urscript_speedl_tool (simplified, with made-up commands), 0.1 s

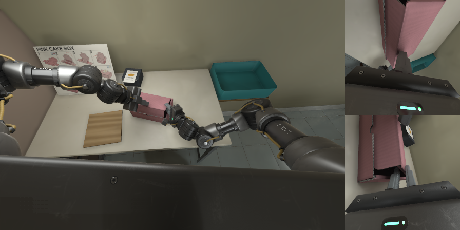R -31 579 384, -50 33 80, 4 -92 40, 16. L -141 541 382, 49 81 31, 20 -45 87, 0. Base. Head 3 60. Camera 686, 0 87 50, 100 0 0

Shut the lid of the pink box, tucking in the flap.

right: speedl(in_tool([-0.151, 0.010, -0.134, 0.22, 0.02, 0.19]), a=5)
right: rq_move(224)
left: speedl(in_tool([0.026, -0.052, 0.062, 0.00, 0.00, 0.00]), a=5)
left: rq_move(254)
set_base([0.000, 0.000, 0.00])
set_head([0.00, 0.00])
